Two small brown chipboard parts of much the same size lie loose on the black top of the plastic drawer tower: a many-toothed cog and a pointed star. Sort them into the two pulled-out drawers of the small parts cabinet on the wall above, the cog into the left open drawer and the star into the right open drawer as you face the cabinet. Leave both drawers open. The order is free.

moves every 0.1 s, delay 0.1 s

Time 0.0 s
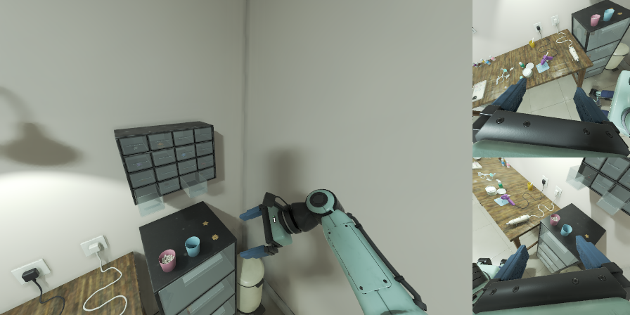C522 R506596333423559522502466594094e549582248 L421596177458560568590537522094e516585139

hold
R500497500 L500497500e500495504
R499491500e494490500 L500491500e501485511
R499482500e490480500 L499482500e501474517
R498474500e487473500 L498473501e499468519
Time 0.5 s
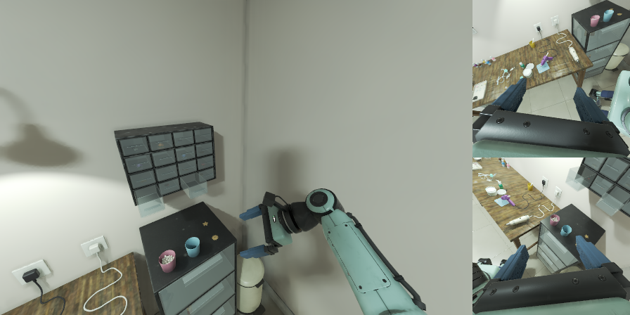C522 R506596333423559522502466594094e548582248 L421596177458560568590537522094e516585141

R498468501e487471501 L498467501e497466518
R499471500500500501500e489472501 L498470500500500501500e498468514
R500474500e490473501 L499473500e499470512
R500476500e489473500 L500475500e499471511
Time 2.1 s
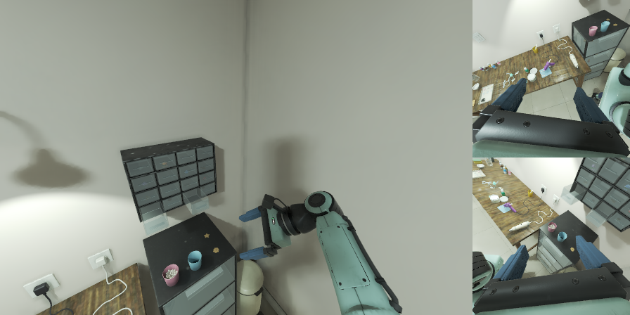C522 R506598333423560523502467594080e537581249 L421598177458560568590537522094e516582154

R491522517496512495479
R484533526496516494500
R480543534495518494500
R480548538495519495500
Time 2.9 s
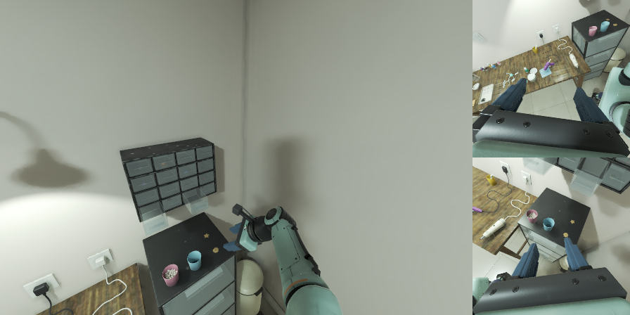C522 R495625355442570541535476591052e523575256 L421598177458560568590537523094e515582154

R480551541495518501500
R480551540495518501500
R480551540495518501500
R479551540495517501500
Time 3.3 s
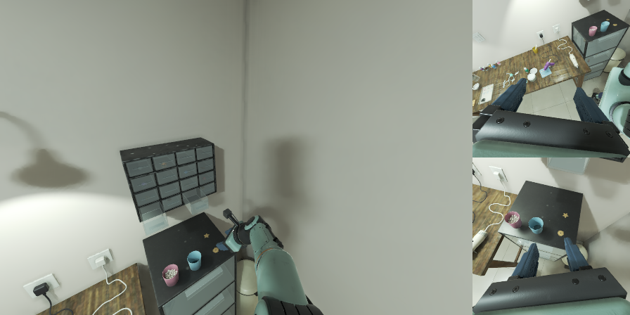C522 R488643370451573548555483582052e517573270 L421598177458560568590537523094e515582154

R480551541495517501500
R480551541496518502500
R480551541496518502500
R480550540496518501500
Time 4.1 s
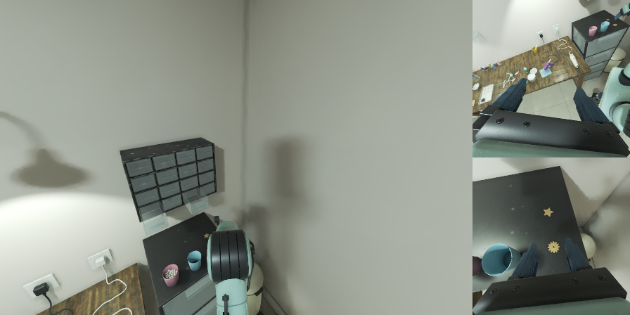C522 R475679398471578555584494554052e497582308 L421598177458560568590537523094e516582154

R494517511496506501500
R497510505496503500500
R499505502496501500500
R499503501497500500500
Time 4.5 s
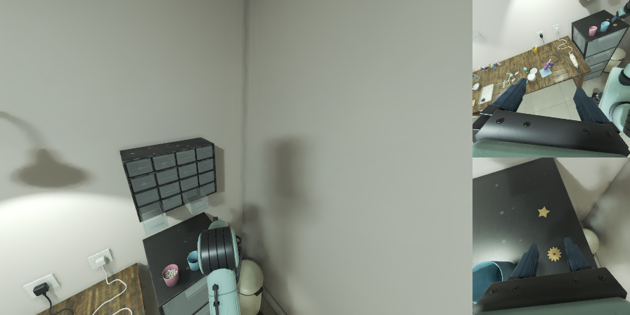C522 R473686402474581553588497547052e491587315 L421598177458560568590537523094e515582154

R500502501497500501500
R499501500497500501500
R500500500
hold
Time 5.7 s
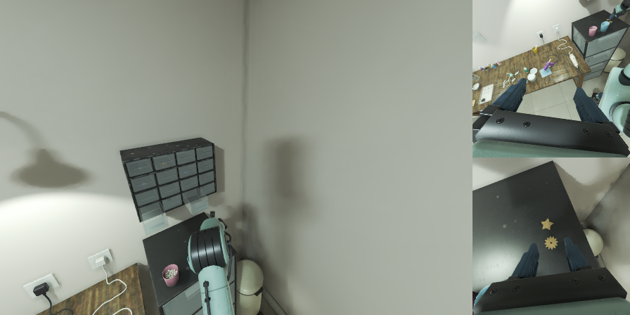C522 R468685410474582551589500545052e485592319 L421598177458560568590537523094e515582154

R497505504
R500505501500501500500
hold
R500502500
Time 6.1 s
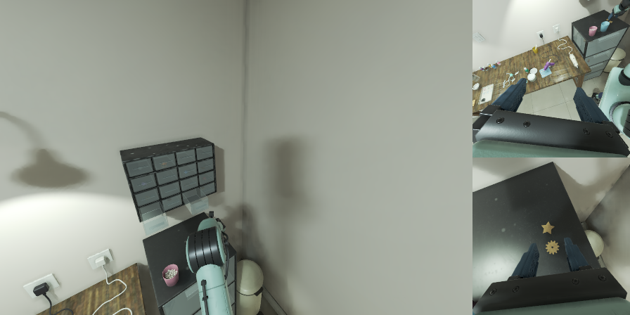C522 R466687412475582551590500544052e483594321 L421598177458560568590537523094e515582154

hold
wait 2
R498505503500500500497
R496510507
R495515508500499500497
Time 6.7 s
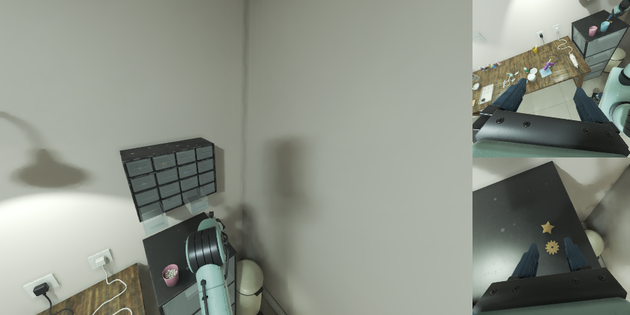C522 R466687412475582551590500543050e482594322 L421598177458560568590537523094e515582154

R496515506500499500497
R498511503501500500497
R499506501501500500497
R500504501500500500497
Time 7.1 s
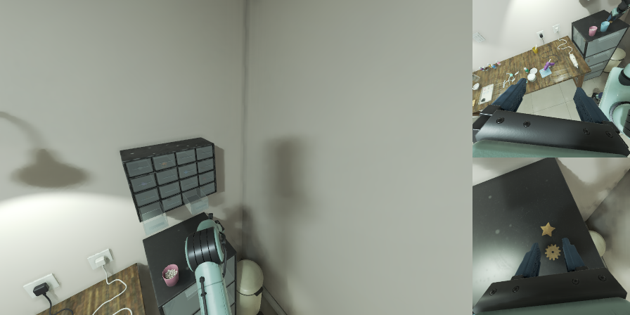C522 R465692414475582551590500544044e481598325 L421598177458560568590537523094e515582154

R500504500
R500504500
hold
hold
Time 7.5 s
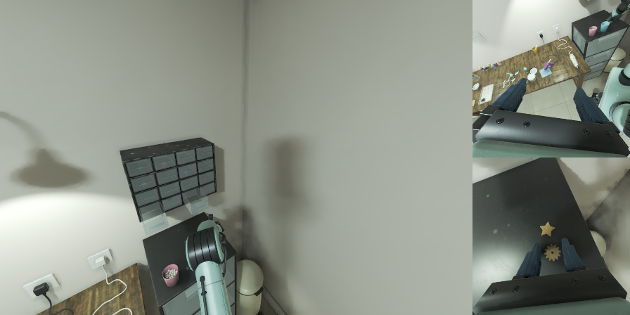C522 R465694414475582551590500544041e481599325 L421598177458560568590537523094e515582154

R500501500500500500497
hold
R500501500500500500497
hold
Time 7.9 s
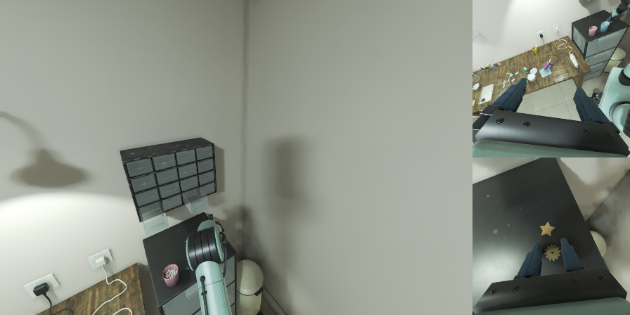C522 R465694414475582551590500544039e481599326 L421598177458560568590537523094e515582154

R500501500500500500497
hold
R500501500500500500497
hold
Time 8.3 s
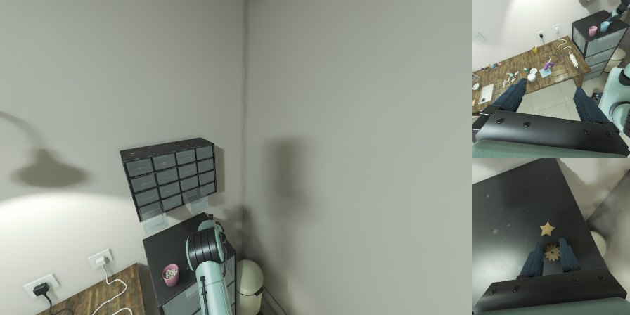C522 R465694414475582552590500544033e481599326 L421598177458560568590537523094e515582154

hold
R500501500500500500497
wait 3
R500502500e493502499
Re485504498
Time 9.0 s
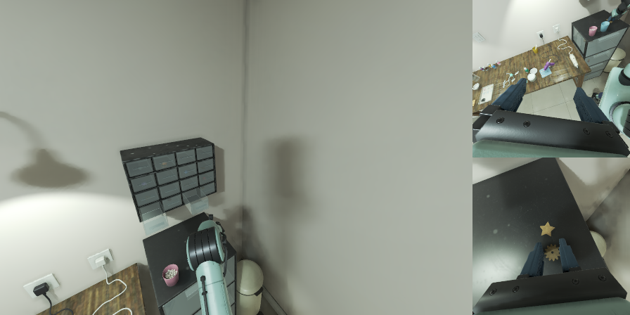C522 R465694414475582552590500544032e481598326 L421598177458560568590537523094e515582154

Re480506497
Re478507496
Re476509496
Re474511496
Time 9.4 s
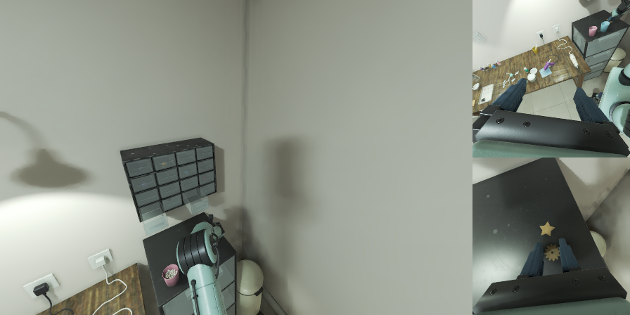C522 R465694414475582552590500544032e476600325 L421598177458560568590537523094e516582154

Re472514496
Re472516495
Re471519495
Re471521495
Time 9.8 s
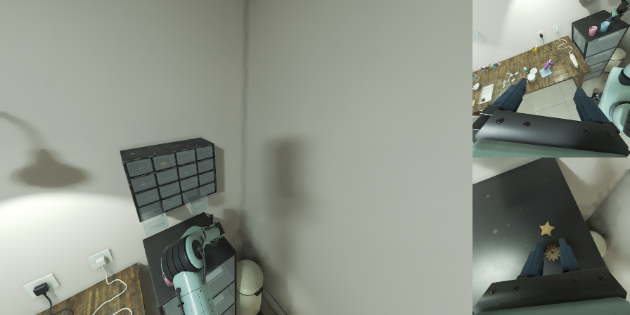C522 R465694414475582552590500544032e466604323 L421598177458560568590537523094e516582154

R499496499501500501500e478513493
R499489496503500501500
R499476488505500503500
R500466477507499504500
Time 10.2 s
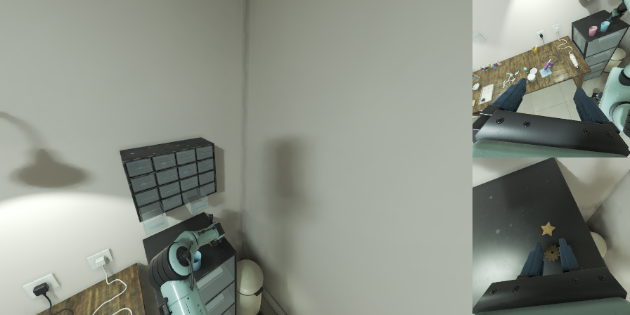C522 R465691413474580553590500544032e459608320 L421598177458560568590537523094e516582154

R499459467507499504500e519453464
R497455461506499503500e524451456
R493452463503499502500e523456453
R490449467501498500500e513467453
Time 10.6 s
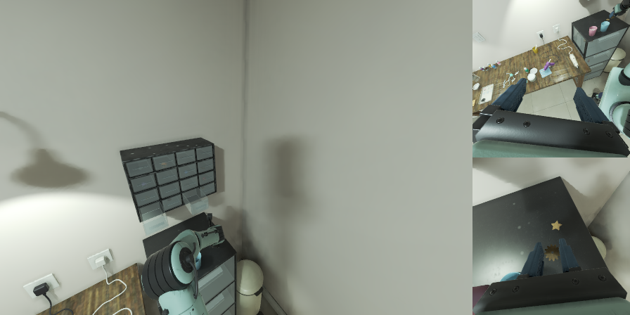C522 R464676402470574560589500545032e464593309 L421598177458560568590537523094e515582154

R487446474498498499500e495482454 L500500500
R484443478497498498500e480495457
R482441481496498498500e475503462
R481441482497497498500
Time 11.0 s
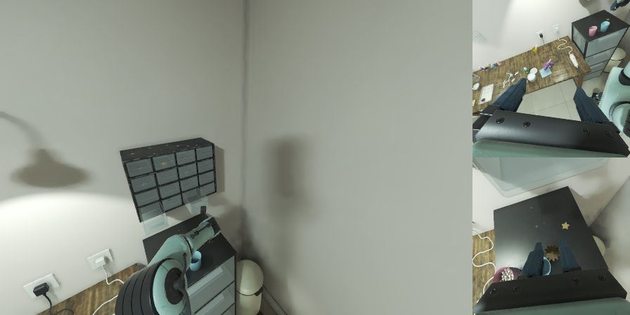C522 R459657392469576558588500547032e465584292 L420598177458560568590537523094e515582154

R480441483497497498500
R479441483497497498500
R477441484497497498500
R474442486498496499500
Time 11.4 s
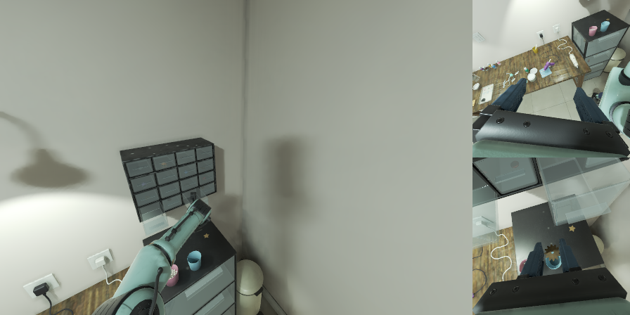C522 R452636386468578554586500550032e458586281 L420598177458560568590537523094e515582154

R469445489498496499500
R463449492498496499500
R455458496498496498500
R447469501498496499500
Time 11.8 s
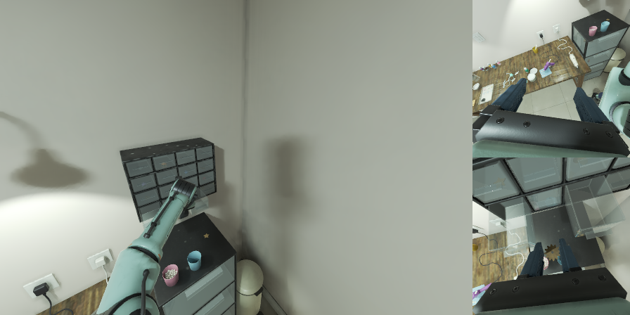C522 R440616382467580550584500555032e456586280 L420598177458560568590537523094e515582154

R443482505498496499500
R443491507
R452499508499498499500e487519527
R463505508e487519523
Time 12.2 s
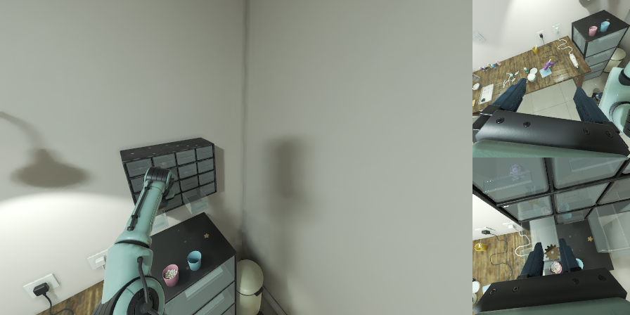C522 R420609384467582547582500558032e454590288 L420598177458560568590537523094e515582154

R478508506e491514515
R489509504e495507505
R497506501e497502499
R500504500e498500498
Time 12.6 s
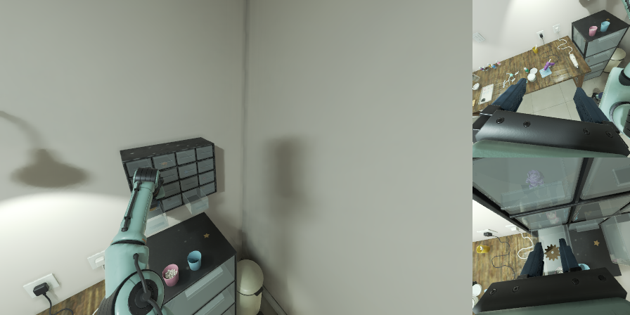C522 R412612386467582546581500558032e451595294 L420598177458560568590537523094e515582154

R500501500500499500500e499499499
hold
hold
hold
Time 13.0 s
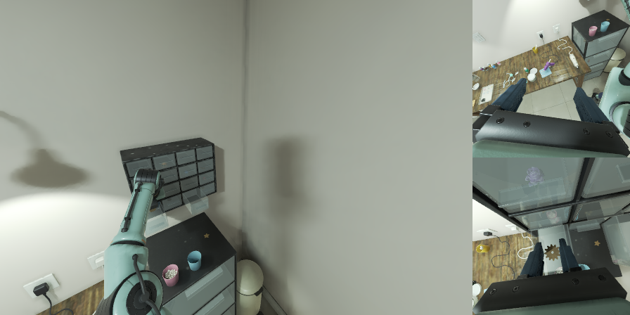C522 R412613386466582546581500559032e450595293 L420598177458560568590537522094e515582154

hold
R500507500
R499516500
R498525501499500500500
R498530501
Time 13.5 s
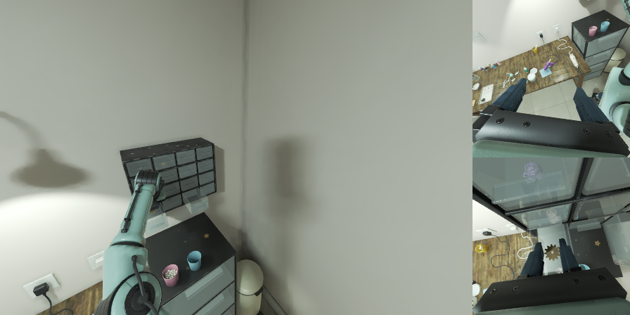C522 R412615386466582546581500559032e450595292 L420598177458560568590537523094e515582154

R499530502499500499500
R499528501
R499523501
R499519500500500499508
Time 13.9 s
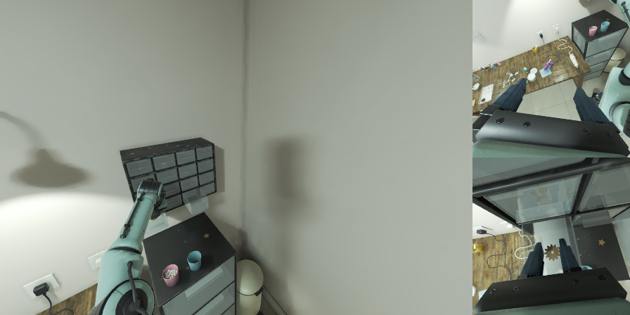C522 R412625387467583545581500559032e447597290 L420598177458560568590537523094e515582154

R500511500
R500505500
hold
hold
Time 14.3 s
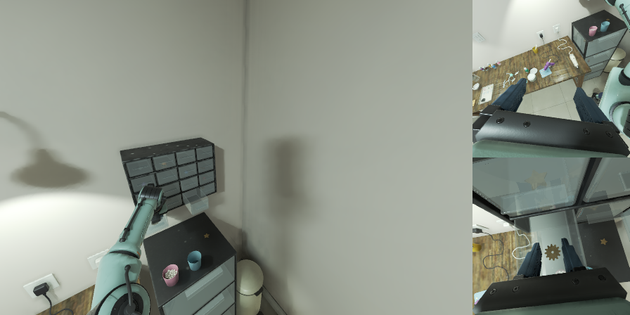C522 R412630387467583545581500559040e446598289 L420598177458560568590537523094e515582154

R500492500
R501482500500500501500
R502468499e507495507
R503460498501500501500e509494509
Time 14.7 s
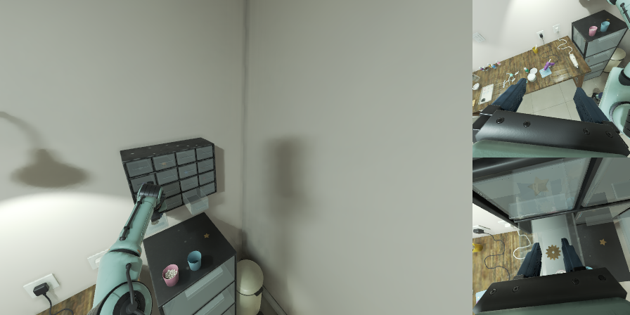C522 R412627387467583545581500559040e446598290 L420598177458560568590537523094e515582154

R503459498
R506464497501499501500
R517474494502497502500
R530485490502495502506
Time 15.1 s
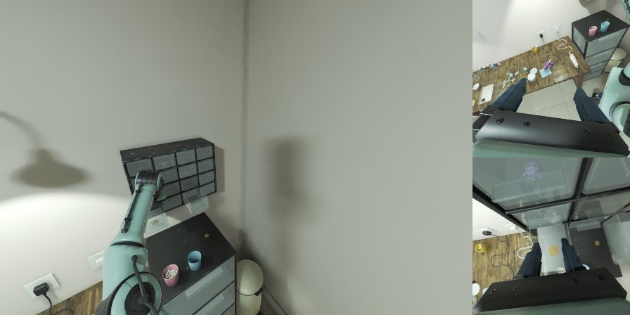C522 R413613386466582546580500560040e450595293 L420598177458560568590537523094e515582154

R544496486502494502500
R553505486502494502505e517479471
R556516489502495502500e516483474
R555526494502496502500e514487481
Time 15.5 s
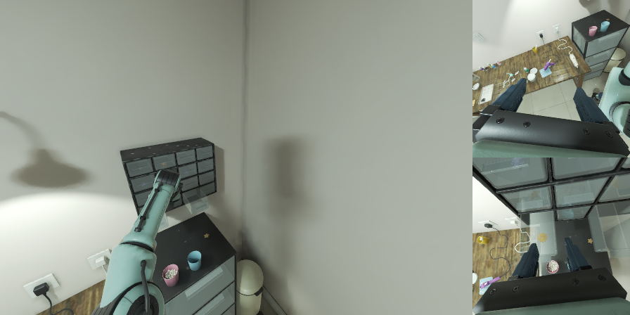C522 R429611381460579546576500565052e456588284 L420598177458560568590537523094e515582154

R549537500502497502500
R544544506502497502500
R538548514502498501500
R535549520502499501500
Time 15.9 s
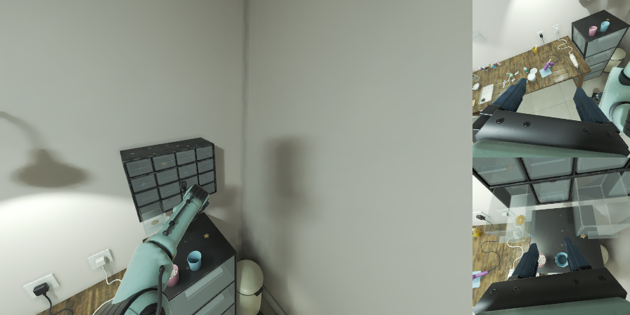C522 R447625381456577546573501568052e461583280 L420598177458560568590537523094e515582154

R532548526502499502500
R531548530502498502500
R529546534503498503500
R526544535503498503500
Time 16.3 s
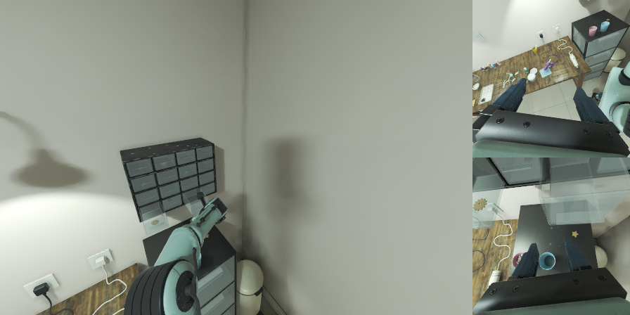C522 R458642391453575547571501570052e471581290 L420598177458560568590537523094e515582154

R520534529503498503500
R515525521e575500531
R510515517502499501500e581505525
R507514516502499502500
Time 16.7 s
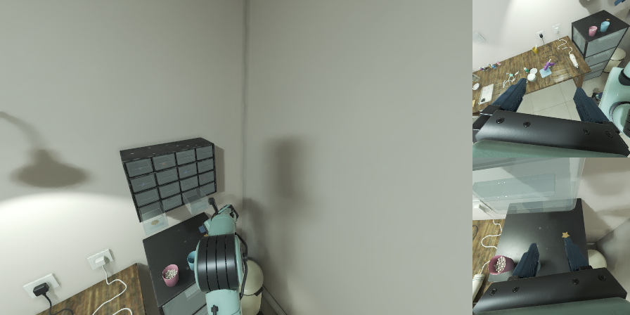C522 R466655400450572548570501572052e493580303 L420598177458560568590537522094e515582154

R508513519503499502500
R509524524502498502500
R509536531502498502500
R501546536500498501500
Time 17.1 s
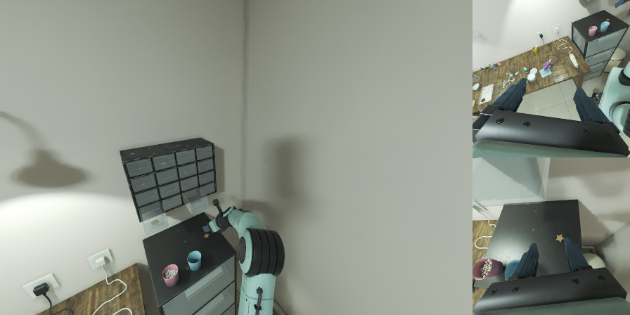C522 R469661407447569549568500573052e515585312 L420598177458560568590537523094e515582154

R491550537499499499500
R478547532497500496500
R470542526496501494500e473534535
R470533519496502493500e471527526
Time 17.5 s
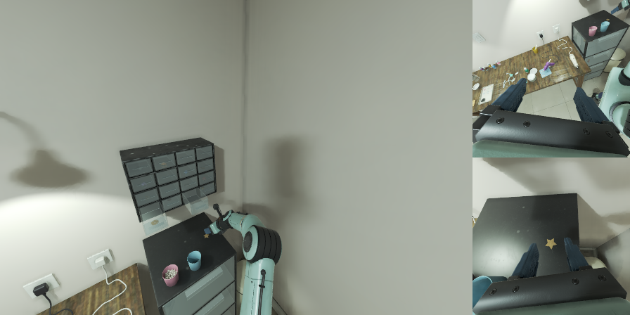C522 R465679420447571546567501574052e520601329 L420598177458560568590537523094e515582154

R476525513496503494500e476521519
R487517508497502496500
R494510504
R499507501
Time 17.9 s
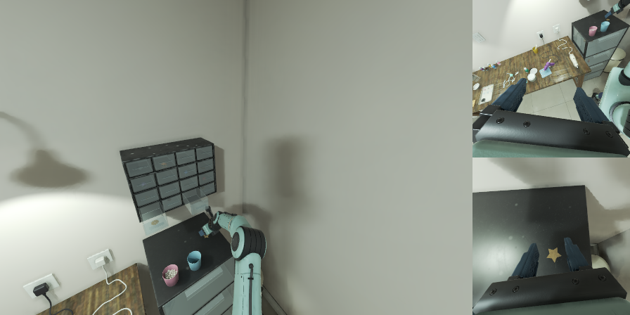C522 R457688425453577544568500573052e511609337 L420598177458560568590537523094e515582154

Re503503501
R501502499
hold
R500500500
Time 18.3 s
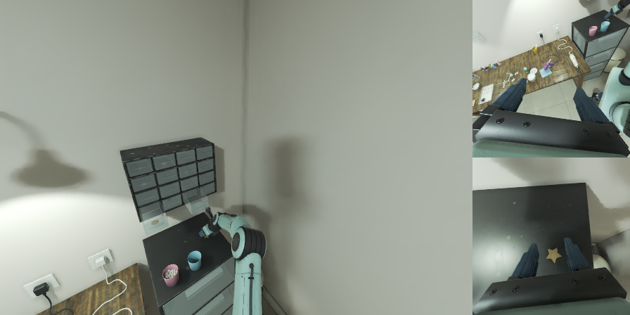C522 R457689425453577544568500573052e511611338 L420598177458560568590537523094e515582154

hold
hold
hold
R499503501500501500475e503504502
R498505502
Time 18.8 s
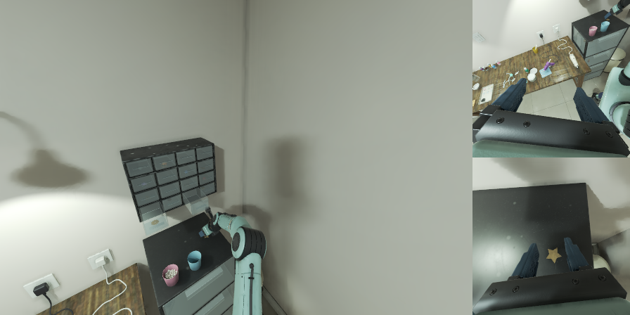C522 R457689425453577544568500573052e512611338 L420598177458560568590537523094e515582154

R497507503
R498507502
R499506501
R500505500
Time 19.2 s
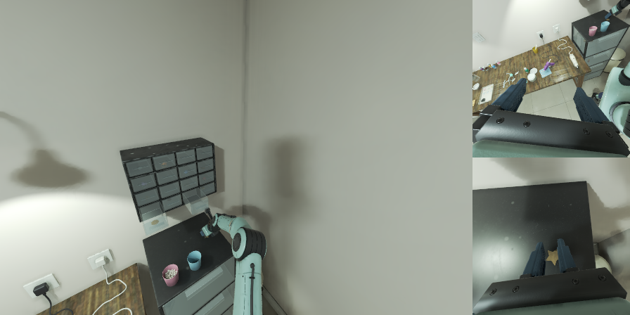C522 R456691425454577544569500572027e512613339 L420598177458560568590537523094e515582154

R500504500
R501505499500500500494
R504504496499500499500
R509502492
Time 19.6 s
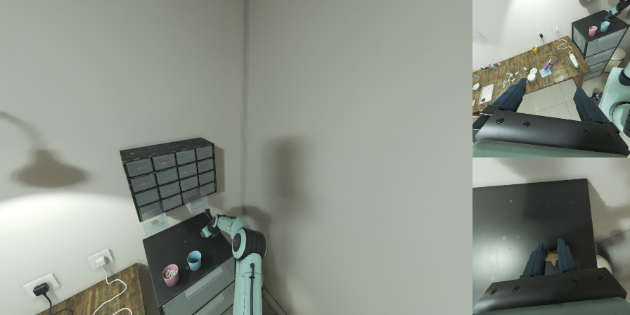C522 R456693425454577544569500572020e512614339 L420598177458560568590537523094e515582154

R516502486498500498500
R521502482497500497500
R524502479496500496500
R524502478496500496500
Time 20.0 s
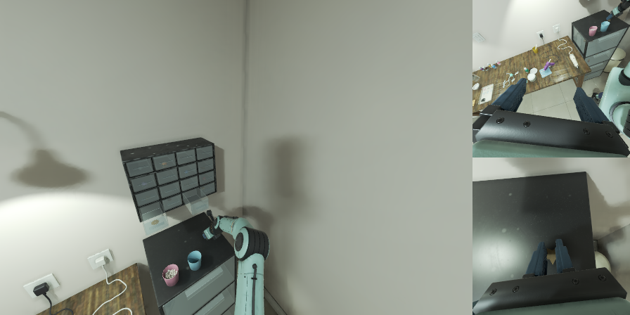C522 R461693421455579543569500572021e514610337 L420598177458560568590537523094e515582154

R525502477497500497500
R525502477497500497500
R526502477496500496500
R525502477496500496500
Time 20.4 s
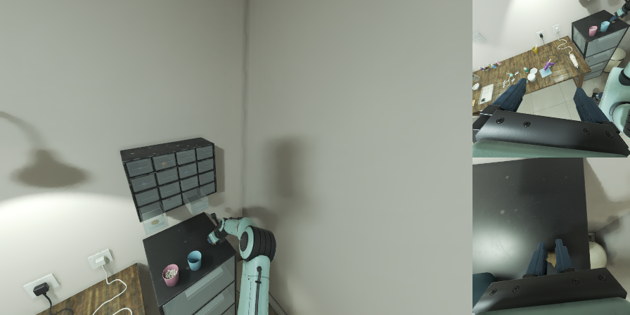C522 R469693413459582540569500572021e518604332 L420598177458560568590537523094e515582154

R526502477496500496500
R525502478496500496500e511489488
R521502482e508491490
R514502487498500498500e506494493
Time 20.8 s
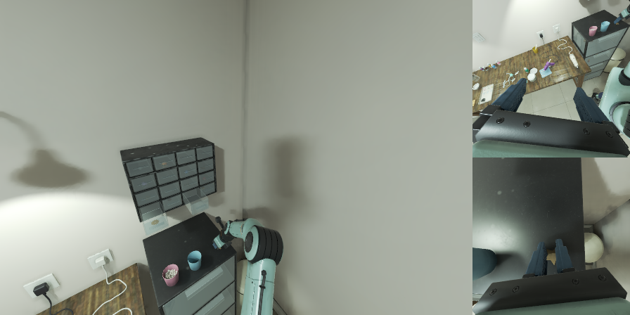C522 R478694405462585536569500572021e521600328 L420598177458560568590537523094e515582154

R507501494498500498500
R503499498498500499506
R500494500499500499500
R501489502499501498500
